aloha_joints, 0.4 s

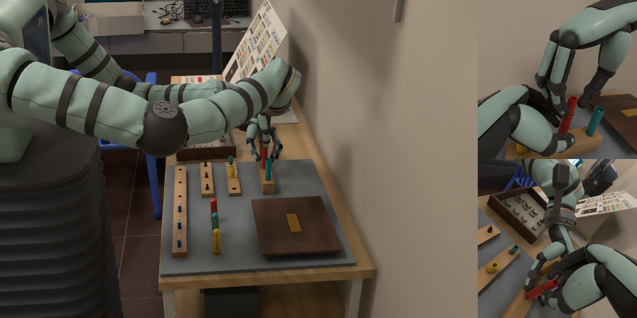R joints 70 27 -54 64 114 -79 -25, 551 -11 109, 0 -1 -100, 5 100 -1, 15, tips 13 26 104, 20 53 105, 5 53 105. L joints 32 15 -24 86 59 -50 57, 552 -5 67, 0 -82 -58, -100 1 0, 19, tips 13 -24 104, 20 -55 105, 5 -55 105. Torso joints 285. Base. Camera 391 -1082 661, 8 87 -48, 100 -9 0
[0.553, 0.261, -0.424, 1.496, 1.022, -0.864, 1.002, 0.23, 0.013, -0.024, 0.104, 0.020, -0.055, 0.105, 0.005, -0.055, 0.105, 1.221, 0.471, -0.936, 1.125, 1.985, -1.379, -0.429, 0.18, 0.013, 0.026, 0.104, 0.020, 0.053, 0.105, 0.005, 0.053, 0.105, 0.285, 0.000, 0.000, 0.000]

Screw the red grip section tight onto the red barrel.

[0.553, 0.260, -0.425, 1.498, 1.019, -0.865, 1.004, 0.23, 0.012, -0.023, 0.104, 0.020, -0.054, 0.105, 0.005, -0.055, 0.105, 1.367, 0.244, -0.867, 0.597, 2.301, -1.856, -0.983, 0.19, 0.013, 0.025, 0.105, 0.020, 0.053, 0.105, 0.005, 0.053, 0.105, 0.285, 0.000, 0.000, 0.000]
